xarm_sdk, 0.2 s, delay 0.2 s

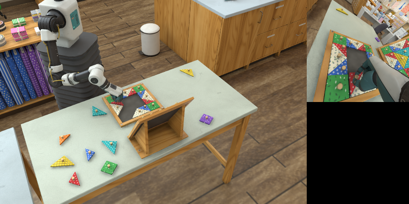R 457 -293 38, 0 0 -100, 96 28 0, 2, tips 15 34 124, 16 57 126, 6 44 66, -10 42 59, -22 40 53. Base. Camera 1083 -1422 1182, -24 70 -68, 95 31 -2
arm.set_servo_cartesian([457.1, -293.0, 37.8, -180.0, -0.1, 106.0])
arm.set_gripper_position(18)
arm.move_thumb(14.8, 33.6, 124.4)
arm.move_index(15.9, 57.2, 125.7)
arm.move_middle(6.2, 44.2, 66.0)
arm.move_ring(-10.4, 41.6, 59.3)
arm.move_little(-21.7, 40.4, 53.4)
base.move(0.0, 0.0, 0.0)

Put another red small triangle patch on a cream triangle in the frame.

arm.set_servo_cartesian([449.3, -296.1, 33.8, -180.0, -0.1, 106.0])
arm.set_gripper_position(0)
arm.move_thumb(15.7, 40.2, 122.8)
arm.move_index(16.9, 50.4, 123.6)
arm.move_middle(6.2, 44.0, 66.5)
arm.move_ring(-10.6, 41.8, 59.2)
arm.move_little(-21.1, 40.3, 54.0)
